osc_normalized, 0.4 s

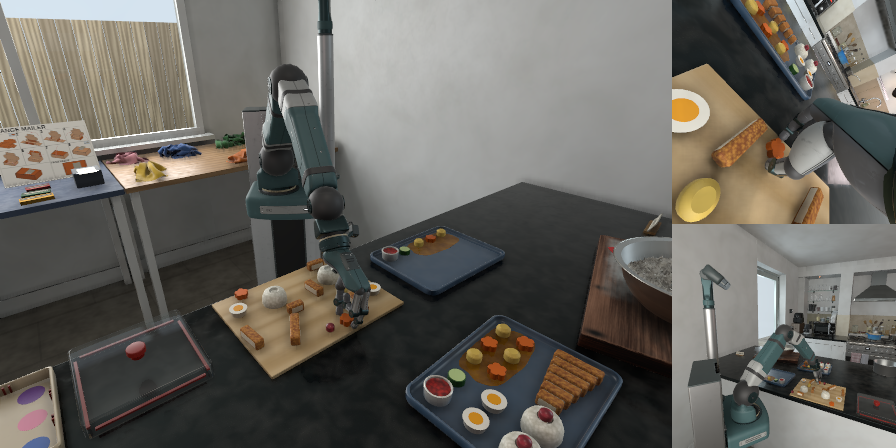R 667 188 25, 11 -17 -98, 85 53 0, 22, tips 15 21 124, 15 72 125, 6 44 73. Base. Camera 1297 139 523, -91 4 -42, 5 100 -1

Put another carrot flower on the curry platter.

[0.000, 0.001, -0.004, 0.000, 0.000, 0.000, 0.64, 0.005, 0.032, 0.000, 0.000, -0.029, 0.000, 0.000, 0.000, 0.000, 0.000, 0.000, 0.000]
